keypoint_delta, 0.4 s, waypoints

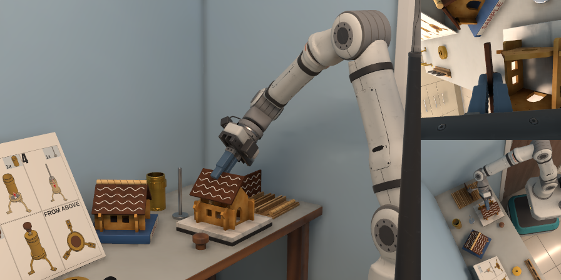R 15 432 1495, -56 69 -45, 44 71 55, 6. Camera 568, 0 22 97, 100 1 0

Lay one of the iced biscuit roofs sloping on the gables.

R500511500498497498502503503
